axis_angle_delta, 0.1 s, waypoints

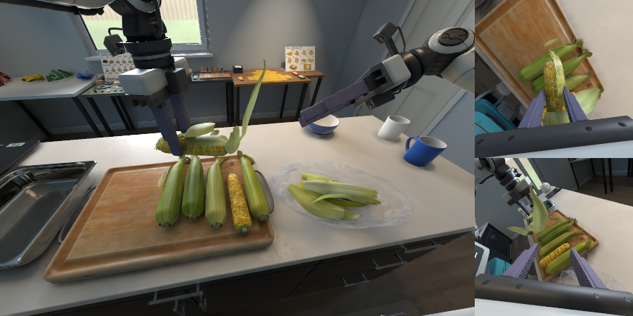R 464 -248 266, 12 86 -50, 68 -44 -59, 76. L 487 44 220, -1 -5 -100, 88 -47 2, 41. Base. Head -12 41. Camera 153 -17 450, 74 -16 -66, -21 -98 0

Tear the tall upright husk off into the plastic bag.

right position: 2.3 5.6 2.7; rotation: 0.93 0.20 -0.32 12.5
left position: -0.5 -0.7 0.8; rotation: -0.10 0.10 0.99 12.5; gripper: 3.1
base: 0.0 0.0 0.0
head: -0.1 -0.1
